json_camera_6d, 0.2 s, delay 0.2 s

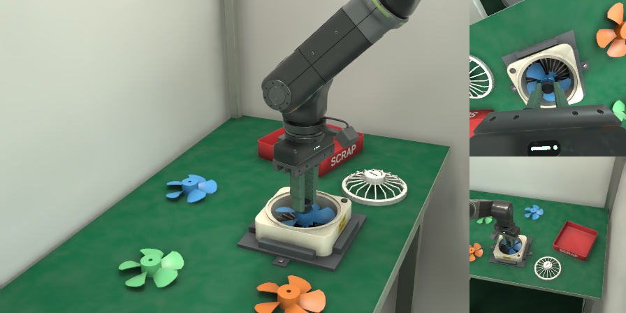R 119 75 1025, 5 90 43, -67 35 -66, 24. Camera 584, -5 -90 -43
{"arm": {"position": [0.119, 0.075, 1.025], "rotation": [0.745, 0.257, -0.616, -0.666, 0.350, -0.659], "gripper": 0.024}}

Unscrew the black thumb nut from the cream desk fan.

{"arm": {"position": [0.119, 0.076, 1.025], "rotation": [0.729, 0.268, -0.630, -0.683, 0.343, -0.645], "gripper": 0.035}}
